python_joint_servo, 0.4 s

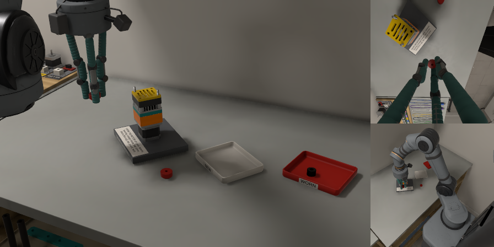R joints 31 -48 23 117 -12 47 -129, 500 17 145, -1 0 -100, -72 -70 0, 23. Torso joints 816. Base. Camera -217 -584 535, 78 42 -46, 46 -89 -3
arm.servo_j([0.535, -0.841, 0.399, 2.037, -0.214, 0.828, -2.252])
arm.gripper.move(0.023)
torso.move(0.816)
base.move(0.000, 0.000, 0.000)

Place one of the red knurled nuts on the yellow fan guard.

arm.servo_j([0.569, -0.658, 0.421, 1.694, -0.337, 1.214, -2.700])
arm.gripper.move(0.013)
